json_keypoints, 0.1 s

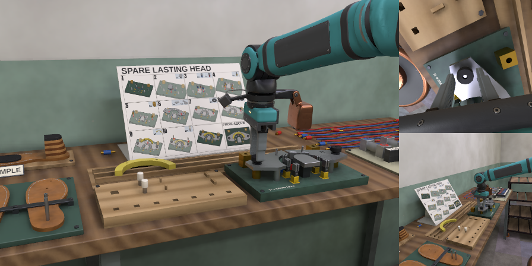R 422 -526 63, -1 0 -100, 41 -91 -1, 38. Base. Camera 348 403 379, 23 -93 -28, -97 -24 2
{"arm": {"points": [422.7, -526.3, 183.1, 410.0, -499.3, 63.3, 433.8, -552.3, 62.9]}, "base": [0.0, 0.0, 0.000]}

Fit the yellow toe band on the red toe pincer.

{"arm": {"points": [447.4, -527.2, 209.8, 434.0, -500.5, 90.0, 459.0, -552.9, 89.6]}, "base": [0.0, -0.1, 0.000]}
